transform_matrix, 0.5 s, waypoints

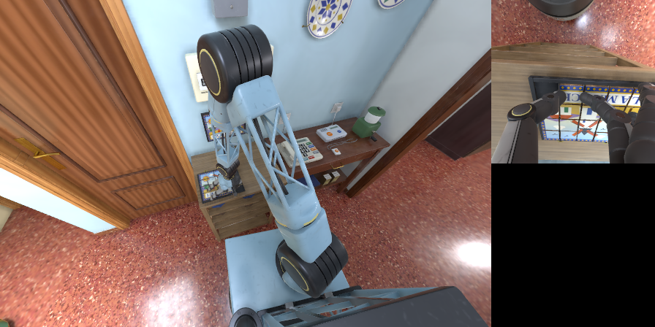R 511 189 39, 14 2 -99, -14 99 0, 24, tips 0 -25 176, 30 116 164, 0 22 178, -30 115 165. Camera 14 189 894, 61 -12 -78, -19 -98 0
matrix: -0.981 -0.141 0.135 0.511 -0.140 0.990 0.023 0.189 -0.137 0.003 -0.991 0.039; gripper: 0.024; thumb: 0.000 -0.025 0.176; index: 0.030 0.116 0.164; middle: 0.000 0.022 0.178; ring: -0.030 0.115 0.165

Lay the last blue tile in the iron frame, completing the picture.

matrix: -0.983 -0.141 0.117 0.516 -0.140 0.990 0.016 0.155 -0.118 0.000 -0.993 0.069; gripper: 0.028; thumb: 0.000 -0.027 0.176; index: 0.030 0.124 0.157; middle: 0.000 0.025 0.178; ring: -0.030 0.125 0.157
